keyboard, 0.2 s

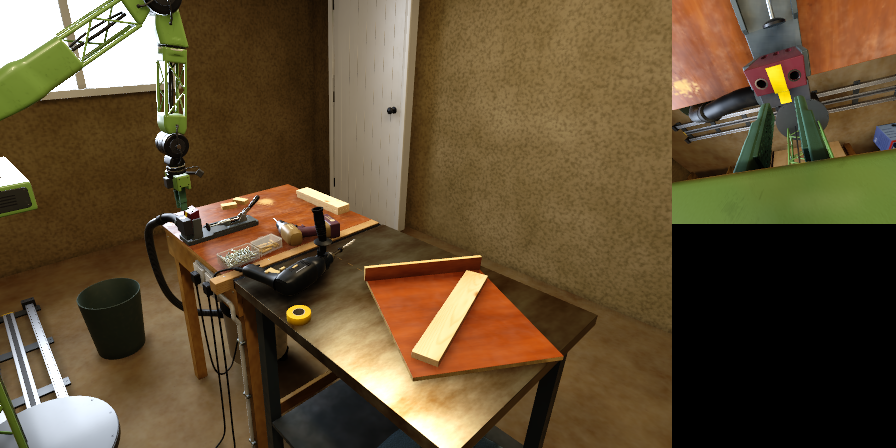R -565 596 1479, 0 100 0, 65 0 -76, 27. Base. Camera 1589, 0 41 91, 100 0 0

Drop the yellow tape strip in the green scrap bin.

> f19
